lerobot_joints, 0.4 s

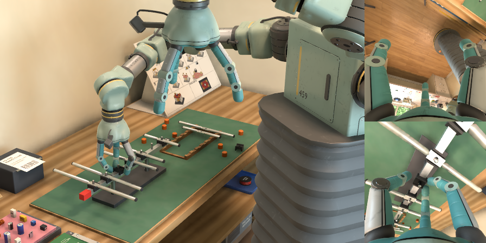R joints 78 55 -95 92 -124 90 -114, 500 -361 96, -1 0 -100, 58 -81 0, 28, tips 0 -40 147, 11 7 147, -11 7 147. L joints 132 29 -108 67 -109 136 -104, 526 227 535, 0 0 -100, 0 -100 0, 142, tips 0 82 147, 71 -41 147, -71 -41 147. Torso joints 486. Base. Camera 911 1122 906, -35 -85 -40, -92 38 1
{"right_j1.pos": 78.0, "right_j2.pos": 55.4, "right_j3.pos": -95.4, "right_j4.pos": 91.9, "right_j5.pos": -123.8, "right_j6.pos": 89.5, "right_j7.pos": -114.3, "right_grip.pos": 20, "right_thumb_x.pos": 0.0, "right_thumb_y.pos": -40.1, "right_thumb_z.pos": 146.9, "right_index_x.pos": 10.8, "right_index_y.pos": 6.8, "right_index_z.pos": 147.1, "right_middle_x.pos": -11.3, "right_middle_y.pos": 7.1, "right_middle_z.pos": 147.2, "left_j1.pos": 131.8, "left_j2.pos": 28.5, "left_j3.pos": -108.4, "left_j4.pos": 66.9, "left_j5.pos": -108.8, "left_j6.pos": 136.1, "left_j7.pos": -103.8, "left_grip.pos": 100, "left_thumb_x.pos": 0.0, "left_thumb_y.pos": 82.0, "left_thumb_z.pos": 146.6, "left_index_x.pos": 71.1, "left_index_y.pos": -41.0, "left_index_z.pos": 146.5, "left_middle_x.pos": -71.1, "left_middle_y.pos": -41.0, "left_middle_z.pos": 146.5, "t1.pos": 485.8, "forward.pos": 0.0, "left.pos": 0.0, "turn_left.pos": 0.0}

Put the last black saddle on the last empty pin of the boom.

{"right_j1.pos": 82.9, "right_j2.pos": 57.4, "right_j3.pos": -95.5, "right_j4.pos": 95.7, "right_j5.pos": -123.8, "right_j6.pos": 94.6, "right_j7.pos": -114.0, "right_grip.pos": 20, "right_thumb_x.pos": 0.0, "right_thumb_y.pos": -40.0, "right_thumb_z.pos": 147.0, "right_index_x.pos": 11.8, "right_index_y.pos": 6.6, "right_index_z.pos": 147.0, "right_middle_x.pos": -11.6, "right_middle_y.pos": 7.4, "right_middle_z.pos": 147.4, "left_j1.pos": 131.9, "left_j2.pos": 28.6, "left_j3.pos": -108.4, "left_j4.pos": 67.0, "left_j5.pos": -108.8, "left_j6.pos": 136.1, "left_j7.pos": -103.8, "left_grip.pos": 100, "left_thumb_x.pos": 0.0, "left_thumb_y.pos": 82.0, "left_thumb_z.pos": 146.6, "left_index_x.pos": 71.1, "left_index_y.pos": -41.0, "left_index_z.pos": 146.5, "left_middle_x.pos": -71.1, "left_middle_y.pos": -41.0, "left_middle_z.pos": 146.5, "t1.pos": 485.8, "forward.pos": -0.2, "left.pos": 0.0, "turn_left.pos": 0.0}
